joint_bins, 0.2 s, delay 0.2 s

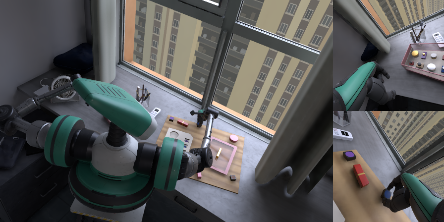R joints 50 26 -16 54 42 -60 -19, 671 -333 829, 0 0 -100, 97 24 0, 10, tips 15 30 124, 15 67 125, 7 43 69, -9 40 61, -21 40 55. L joints 49 76 -34 130 58 -84 56, 453 282 1030, 0 -1 -100, -99 -17 0, 23, tips 15 -21 124, 15 -73 126, 7 -44 74, -10 -40 66, -22 -39 60. Torso joints 269. Base. Camera -625 -201 2046, 74 5 -67, 18 -98 13

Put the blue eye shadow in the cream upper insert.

128 128 128 130 128 126 129 0 128 128 128 128 128 128 128 128 128 128 128 128 128 128 128 128 128 128 128 128 128 128 63 128 128 128 128 128 128 128 128 128 128 128 128 128 128 128 128 128 128 128
